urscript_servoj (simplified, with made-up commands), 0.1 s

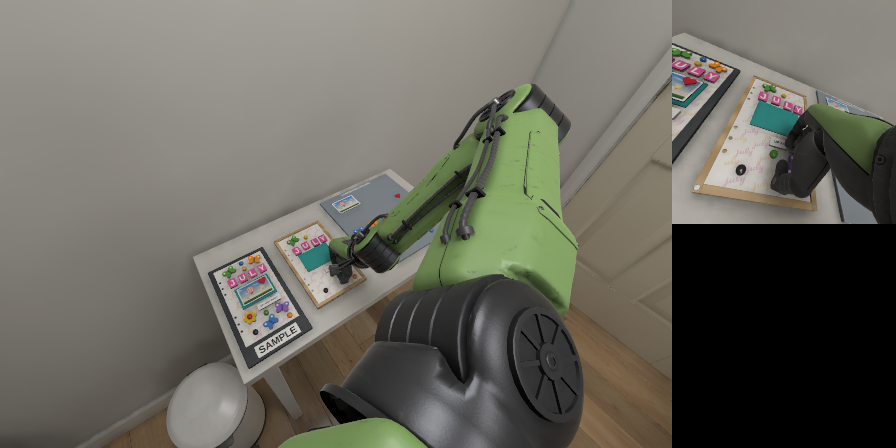R joints -58 99 128 -49 129, 343 -369 4, 4 14 -99, 86 -52 -4, 12, tips 17 28 106, 17 66 108, 7 43 74, -10 40 66. Torso joints 679. Base. Head -51 48. Camera 99 -61 625, 42 -52 -75, -78 -63 0
servoj([-1.0104, 1.7226, 2.2331, -0.8618, 2.2577])
rq_move(223)
set_thumb([0.017, 0.028, 0.106])
set_index([0.017, 0.066, 0.108])
set_middle([0.007, 0.043, 0.074])
set_ring([-0.010, 0.040, 0.066])
set_torso([0.679])
set_base([0.000, 0.000, 0.0000])
set_head([-0.8928, 0.8409])

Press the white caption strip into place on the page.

servoj([-1.0090, 1.7205, 2.2346, -0.8642, 2.2553])
rq_move(222)
set_middle([0.007, 0.044, 0.074])
set_ring([-0.010, 0.040, 0.065])
set_base([0.000, 0.000, -0.0004])
set_head([-0.8910, 0.8410])
